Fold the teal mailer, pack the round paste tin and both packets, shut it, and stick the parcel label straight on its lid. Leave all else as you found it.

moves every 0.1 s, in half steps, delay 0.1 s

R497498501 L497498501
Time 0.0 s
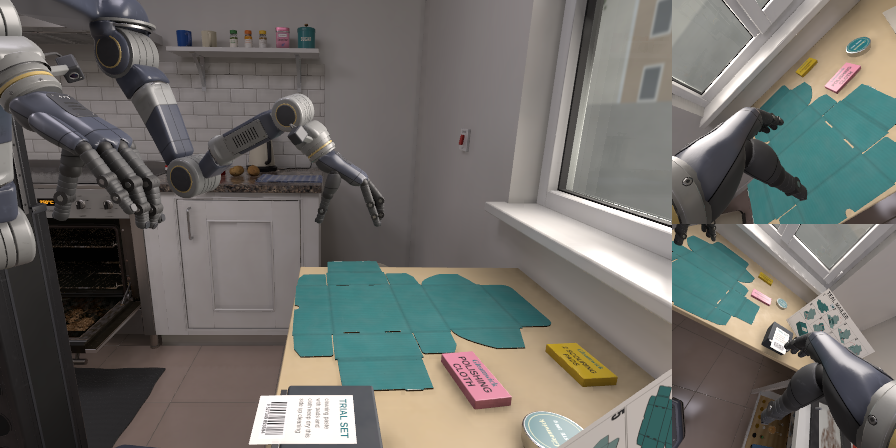C515 R434529364500600500599500490096t515488623i521606624m504606625r487607622l472604602e378544384 L508551446500600500401500510096t515512623i521394624m504394625r487393622l472396602e419535479

L500496500
L504486500497500497500
L511468498493498495500e518492509
L522448498488498491500e532484518
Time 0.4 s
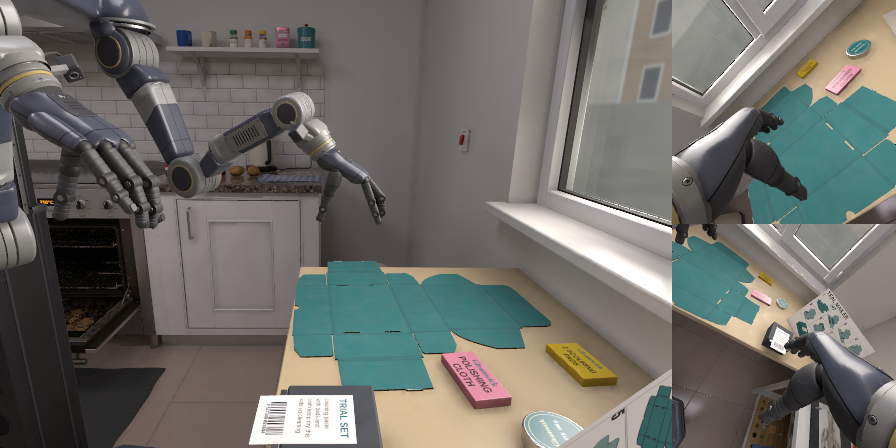C515 R434529364500600500599500490096t515488623i521606624m504606625r487607622l472604602e378544384 L509549446501600498400501510096t515512623i521394624m504394625r487393622l472396602e419534479

L530430499487498489500e540476526
L532416501485498488500e547470535
R497500501 L531406507483498487500e553464548
L528402517483498487500e554456561
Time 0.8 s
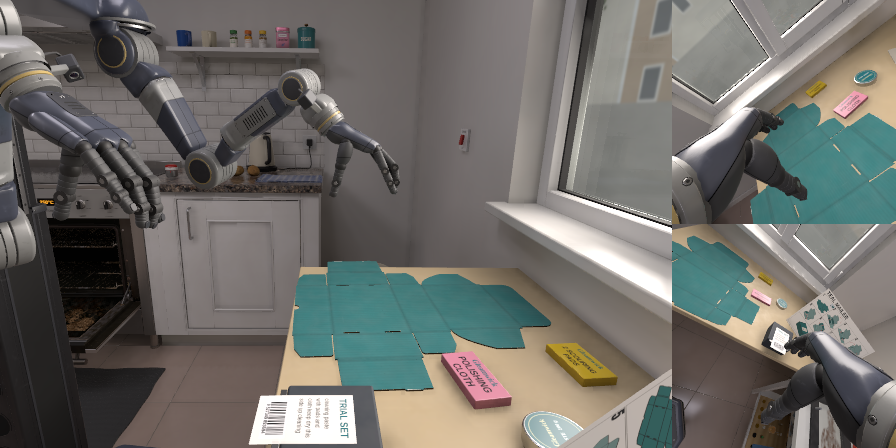C515 R434529364500600500599500490096t515488623i521606624m504606625r487607622l472604602e378544384 L516533445509599488401510508096t515512623i521394624m504394625r487393622l472396602e427530485

L522404527487498489500e552448573
L514414537493498491500e545442585
L505428549495496496500e537434595
L497448561499494502500e523430603
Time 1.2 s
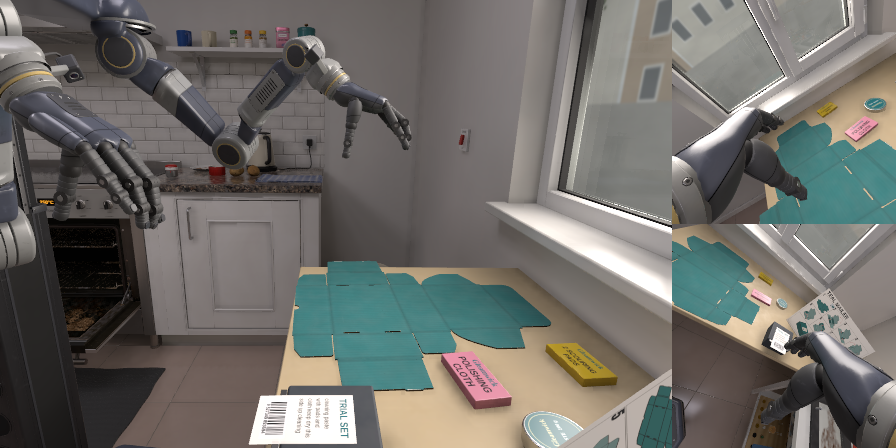C515 R434529364500600500599500490096t515488623i521606624m504606625r487607622l472604602e378544384 L521514451517597481402518505096t515512623i521394624m504394625r487393622l472396602e439519500

L488470572504492506500e509426606
L482490583507488511500e497424606
L474506593509484516500e484422601
L467520599509482521500e475422591
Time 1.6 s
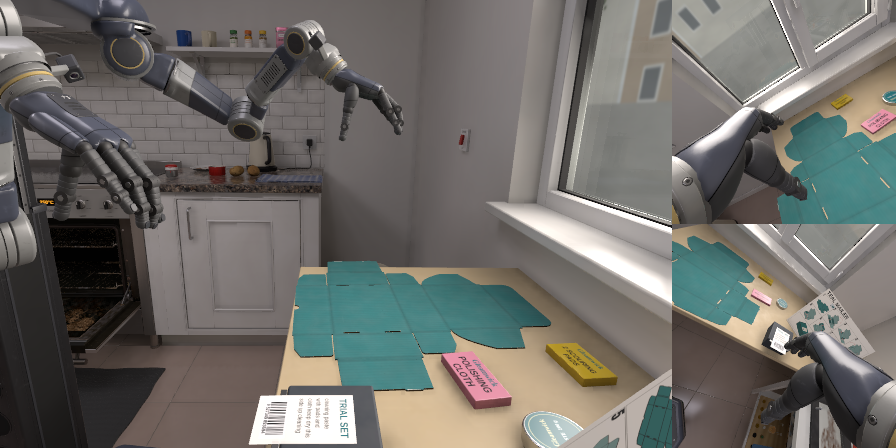C515 R434529364500600500599500490096t515488623i521606624m504606625r487607622l472604602e378544384 L518509468512598486401512497096t515512623i521394624m504394625r487393622l472396602e441503523

L463528599511480521500e466430579
L460530596509478521500e465438564
L460528585507480520500e465444553
L463526571506482517500e470454540
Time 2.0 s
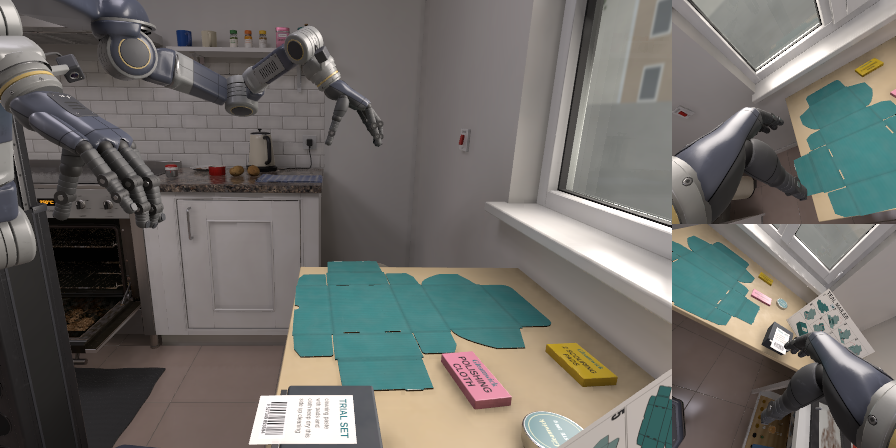C515 R433529364500600500599500490096t515488623i521606624m504606625r487607622l472604602e378544384 L509516492497600495402496480096t515512623i521394624m504394625r487393622l472396602e432485544

L469518555506486513500e478468526
L478510535503490510500e485478516
L490504515e496488505
hold
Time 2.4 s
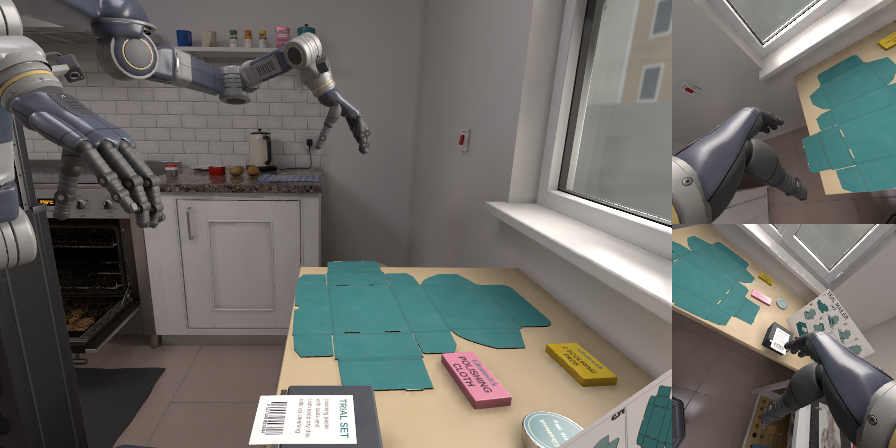C515 R434529364500600500599500490096t515488623i521606624m504606625r487607622l472604602e378544384 L505519500490599496404489473096t515512623i521394624m504394625r487393622l472396602e428481549

hold
hold
L496498499
hold
hold
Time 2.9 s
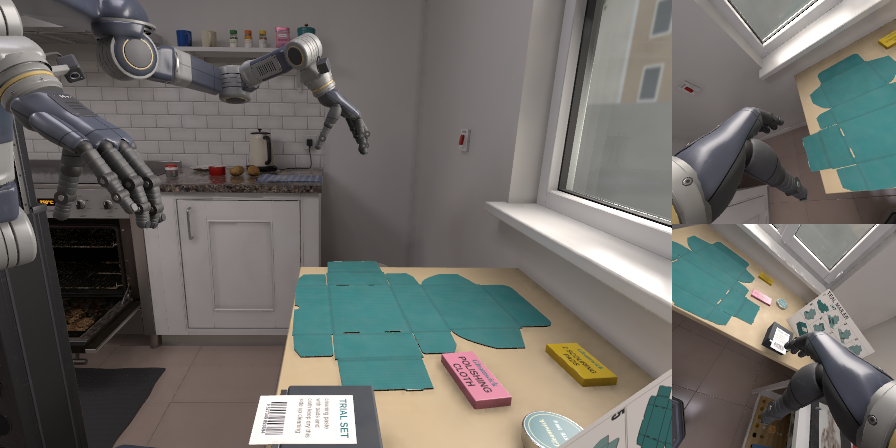C515 R434529364500600500599500490096t515488623i521606624m504606625r487607622l472604602e378544384 L505519500490599497404489473096t515512623i521394624m504394625r487393622l472396602e428480549

R502500501501498498500
R513498505501496498500
R528498511503490497500
R542496518506486496500
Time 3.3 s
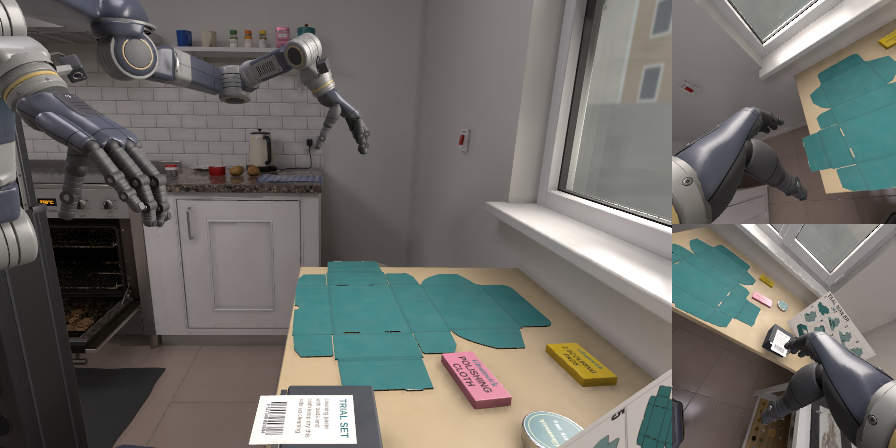C515 R436529365501600500600499492096t515488623i521606624m504606625r487607622l472604602e378544384 L504519500490599497404489473096t515512623i521394624m504394625r487393622l472396602e428480549

R557494525507480494500
R568490534507476492500e537494480
R577488546507474492500e541490475
R581486556507470492500e548486475
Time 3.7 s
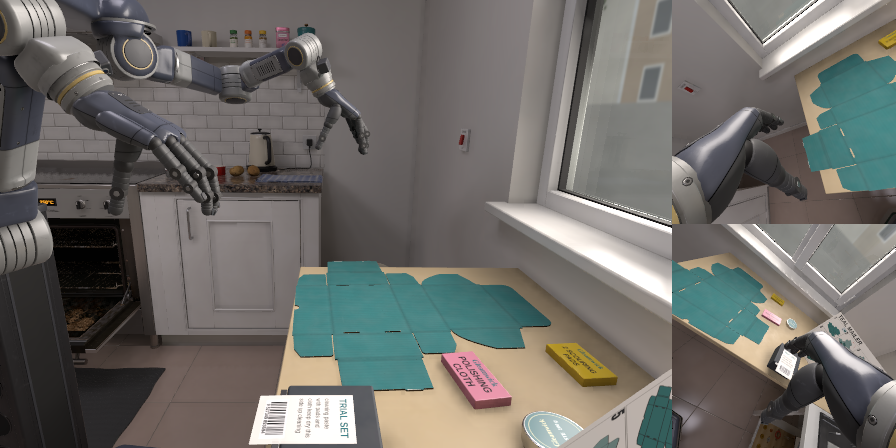C515 R450527372504600506600495508096t515488623i521606624m504606625r487607622l472604602e386543380 L505519500490599497404489473096t515512623i521394624m504394625r487393622l472396602e428480549

R586484566509468493500e556482476
R588484578508466495500e560478476
R587484586508466496500e565472475
R581486592506466500500e567466474
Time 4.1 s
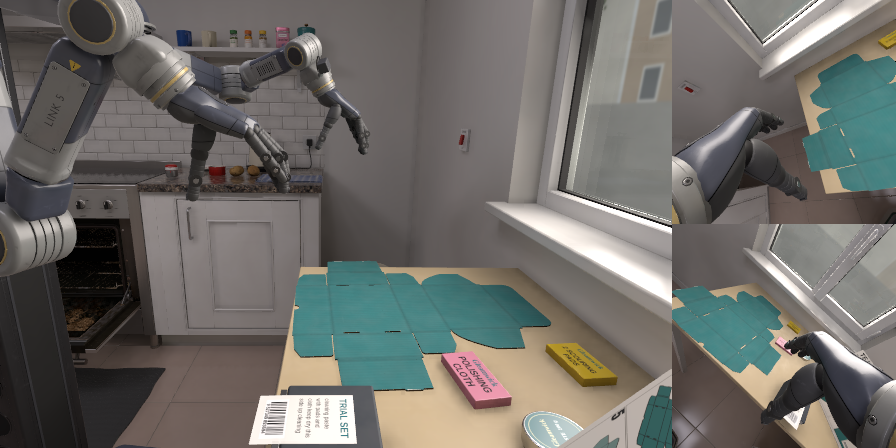C515 R470524387505599513594491532096t515488623i521606624m504606625r487607622l472604602e398539375 L505519500490599497404490473096t515512623i521394624m504394625r487393622l472396602e428480549

R576490595506468502500e570460473
R569494594502470505500e569454475
R563500588500474506500e569446477
R558506579497480507500e566440478
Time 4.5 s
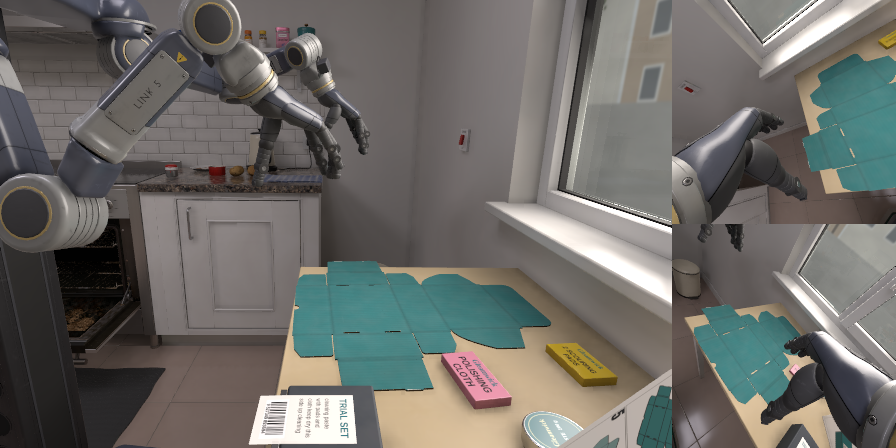C515 R488523410497599515583495555096t515488623i521606624m504606625r487607622l472604602e417527368 L505519500490599497404490473096t515512623i521394624m504394625r487393622l472396602e428480549

R556512566494486511500e563436479
R556514551494492511500e562430483
R556516534492500510500e554428486
R556516515490506509500e549426489
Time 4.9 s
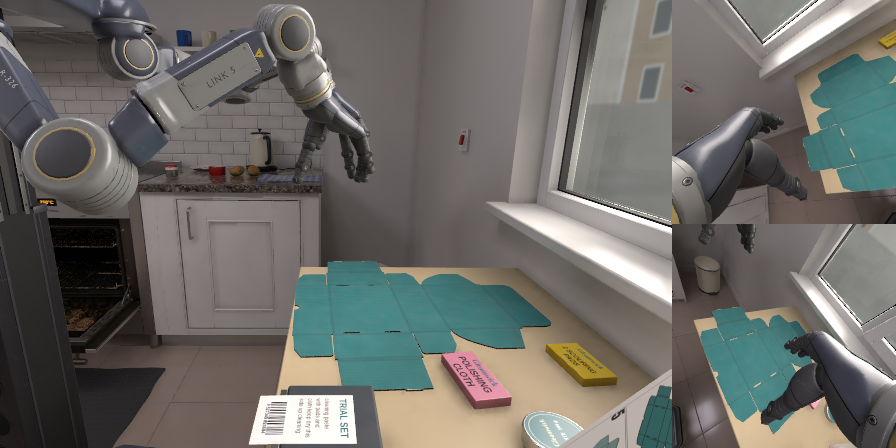C515 R499526421488599510579504561096t515488623i521606624m504606625r487607622l472604602e427516364 L505519501490599497404489473096t515512623i521394624m504394625r487393622l472396602e428480549

R560512499489510507500e544424491
R562504483490516503500e537426492
R563496468491520501500e530428494
R563490457490520498500e526430499
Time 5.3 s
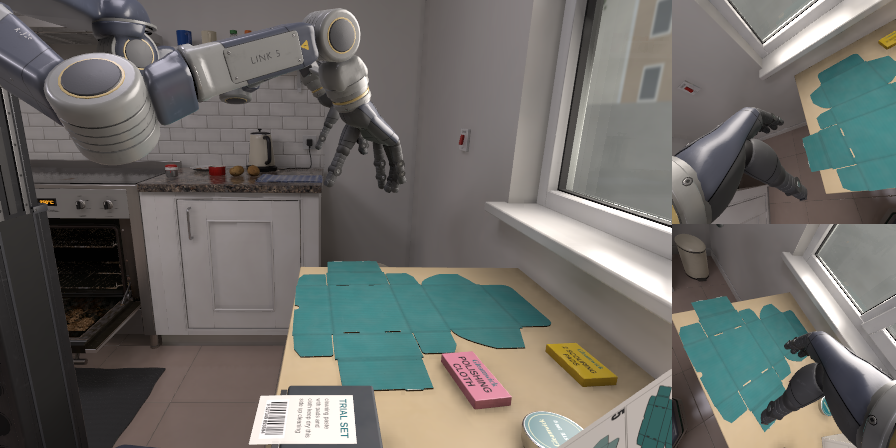C515 R514528418483598502585514551096t515488623i521606624m504606625r487607622l472604602e439496362 L505519501490599497404490473096t515512623i521394624m504394625r487393622l472396602e428480549

R559484452491522495500e522436500
R552478451494522493500e514442497
R548474452494520493500e512448502
R540472455494516493500e509456505
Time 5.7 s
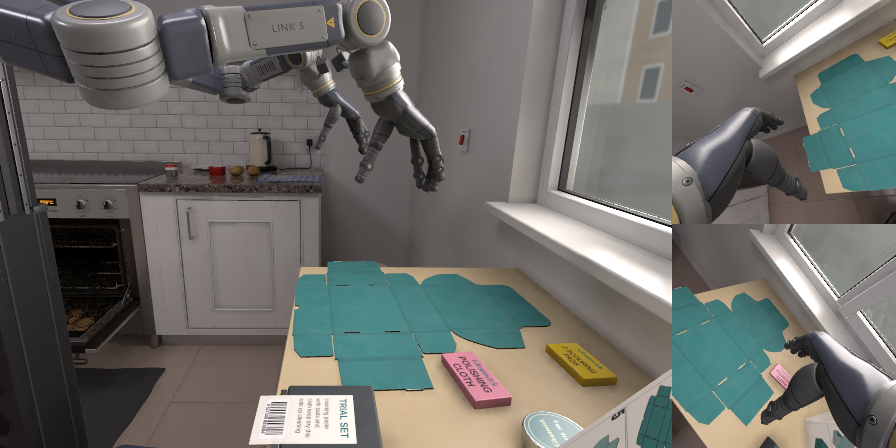C515 R526524409485599499592514538096t515488623i521606624m504606625r487607622l472604602e442485361 L505519500490599497404489473096t515512623i521394624m504394625r487393622l472396602e428480549

R531474463496514492500e506466502
R522478470498512493500e506474502
R514484480
R504492489499502497500
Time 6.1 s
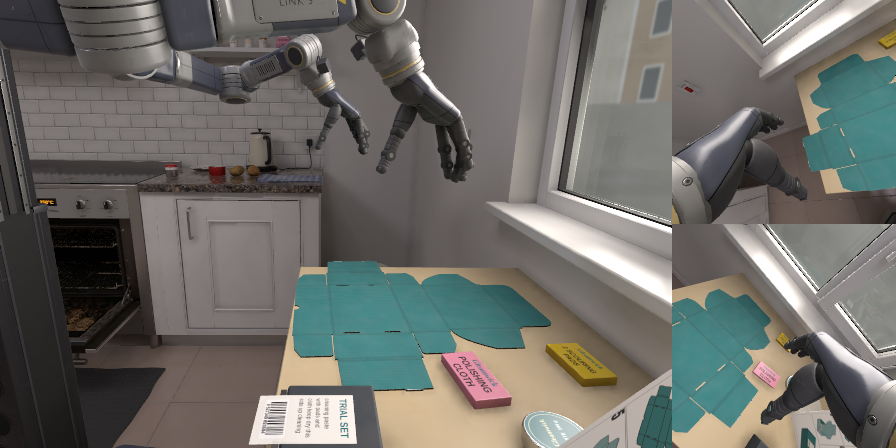C515 R533519401489599498595511528096t515488623i521606624m504606625r487607622l472604602e443477361 L505519500490599497404489473096t515512623i521394624m504394625r487393622l472396602e428480549

hold
hold
hold
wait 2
R493498497
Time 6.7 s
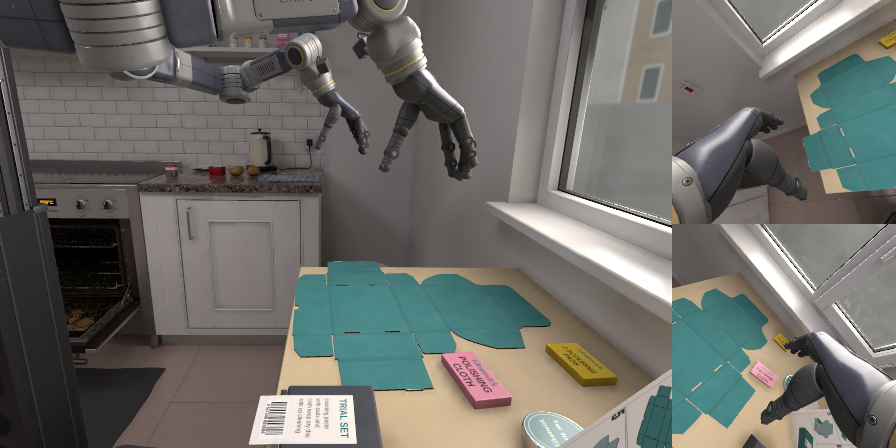C515 R533519401490599497596510528096t515488623i521606624m504606625r487607622l472604602e443477361 L505519500490599497404489473096t515512623i521394624m504394625r487393622l472396602e428480549

hold
hold
R496498499
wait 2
B500506495
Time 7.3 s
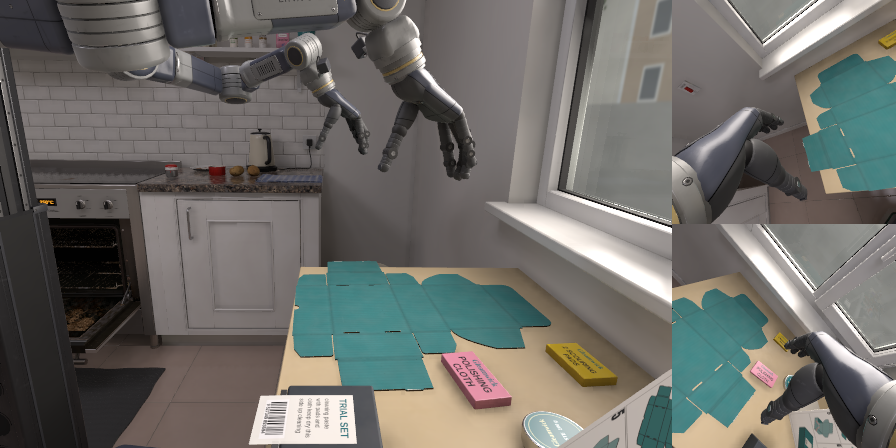C515 R533519400490599497596510528096t515488623i521606624m504606625r487607622l472604602e443477361 L505519500490599497404489473096t515512623i521394624m504394625r487393622l472396602e428480549

B501519485
B501532473
L500502511500500500500 B502542465
B503549460
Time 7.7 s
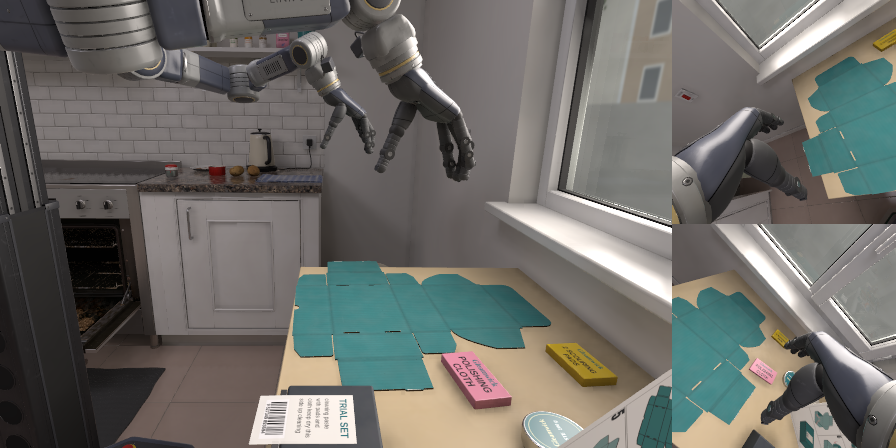C515 R532519398490599498597510522096t515488623i521606624m504606625r487607622l472604602e440477364 L509519500490599498403490478096t515512623i521394624m504394625r487393622l472396602e433480553

B503551458
B503548460
B502541465
B501531474
